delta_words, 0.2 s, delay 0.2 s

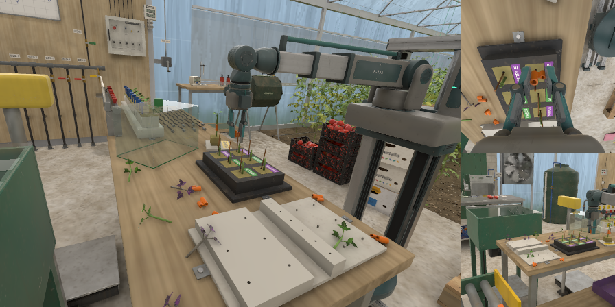R 34 207 754, 1 100 5, 90 -3 44, 22. Camera 1174, 2 35 94, 100 -7 0

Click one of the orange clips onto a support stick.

R left 22 up 18 near 23 tipnear 1 ccw 48 tipright 1 close 4
